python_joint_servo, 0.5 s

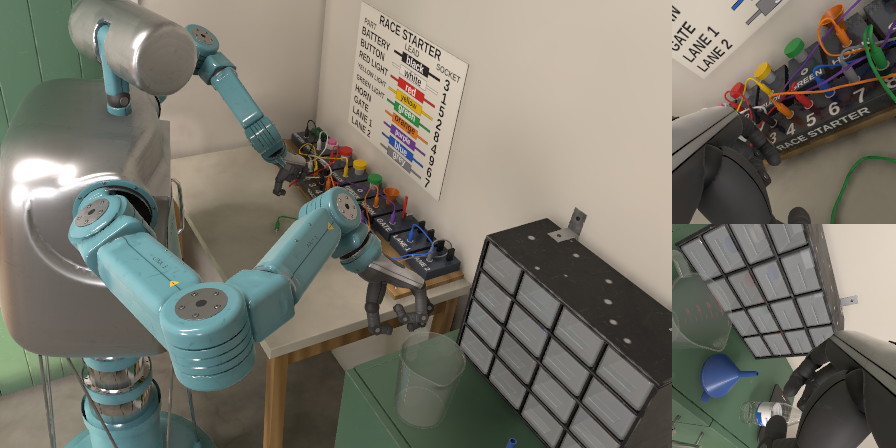R joints 126 68 -111 126 56 -85 43, 477 -370 296, 4 -50 -87, 100 9 0, 12, tips 17 28 107, 17 66 108, 7 43 74. L joints 101 68 -124 126 37 -79 114, 427 369 89, -3 3 -100, -74 -67 0, 30, tips 16 -15 109, 16 -76 108, 6 -43 74. Torso joints 315. Base. Camera 174 -1029 994, 22 79 -58, 98 -20 9
right.servo_j([2.197, 1.192, -1.933, 2.205, 0.979, -1.489, 0.748])
right.gripper.move(0.012)
right.move_thumb(0.017, 0.028, 0.107)
right.move_index(0.017, 0.066, 0.108)
right.move_middle(0.007, 0.043, 0.074)
left.servo_j([1.765, 1.183, -2.158, 2.193, 0.646, -1.385, 1.983])
left.gripper.move(0.030)
left.move_thumb(0.016, -0.015, 0.109)
left.move_index(0.016, -0.076, 0.108)
left.move_middle(0.006, -0.043, 0.074)
torso.move(0.315)
base.move(0.000, 0.000, 0.000)

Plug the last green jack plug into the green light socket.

right.servo_j([2.199, 1.191, -1.932, 2.205, 0.981, -1.491, 0.747])
right.move_index(0.017, 0.067, 0.108)
left.servo_j([1.753, 1.375, -2.158, 2.235, 0.519, -1.085, 1.651])
left.gripper.move(0.018)
left.move_thumb(0.016, -0.022, 0.106)
left.move_index(0.017, -0.067, 0.107)
left.move_middle(0.006, -0.043, 0.073)
torso.move(0.314)
